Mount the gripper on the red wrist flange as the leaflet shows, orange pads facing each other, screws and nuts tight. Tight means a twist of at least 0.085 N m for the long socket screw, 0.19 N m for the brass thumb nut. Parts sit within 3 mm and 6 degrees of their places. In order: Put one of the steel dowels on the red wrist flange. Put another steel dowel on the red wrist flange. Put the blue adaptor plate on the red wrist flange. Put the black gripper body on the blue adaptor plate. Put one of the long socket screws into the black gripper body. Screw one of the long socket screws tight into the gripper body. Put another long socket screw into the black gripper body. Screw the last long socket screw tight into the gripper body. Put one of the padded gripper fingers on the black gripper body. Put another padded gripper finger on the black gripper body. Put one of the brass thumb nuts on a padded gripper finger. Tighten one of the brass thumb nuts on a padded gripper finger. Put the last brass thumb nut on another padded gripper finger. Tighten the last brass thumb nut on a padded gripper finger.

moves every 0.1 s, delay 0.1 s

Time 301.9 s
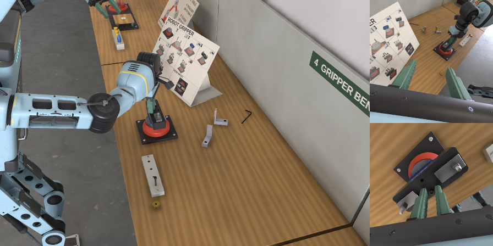C539 R469707526500600501501501400016e438656456 L423642616563557447435500424060e317636634

R500500500500446500500
R500500500500446500500
R500500500500445500500
R500500500500445500500
R500500500500446500500
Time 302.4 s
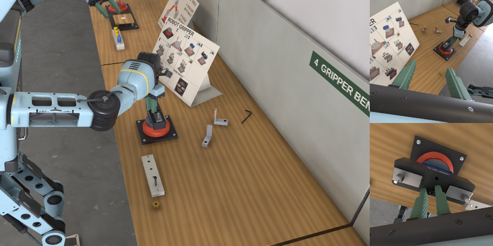C539 R469707526500600501587501450016e439653456 L423642616563557447435500424060e317636634

R500500500501446500500
R500500499501446500500
R500500499500446500500
R500500500500445500500
R500500500500445500500
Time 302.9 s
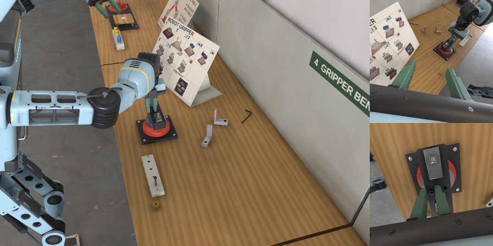C539 R469707526500600501592500540016e440650455 L423642616563557447435500424060e317636634

R501500500500446500500
R500500500500446500500
R500500500500446500500
R500500499500446500500
R500500500500446500500
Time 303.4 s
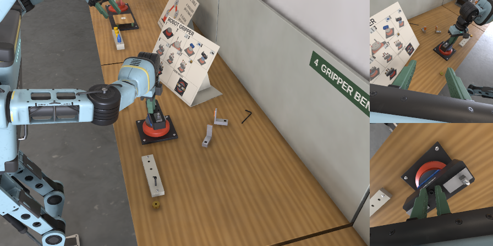C539 R469707526500600501502499600016e441647455 L423642616563557447435500424060e317636634

R500499500500445500500e500500500
R500499500500446500500
R500500500500450500500
R500500500500469500500
R500500500500489500500
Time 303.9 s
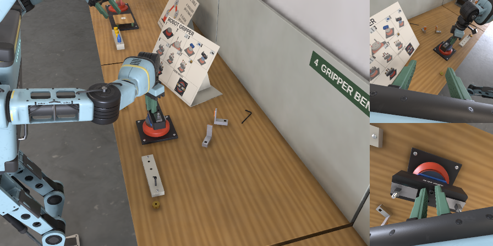C539 R469707526500600501422500562016e441647454 L423642616563557447435500424060e317636634

hold
R500500500500500500484
hold
hold
hold
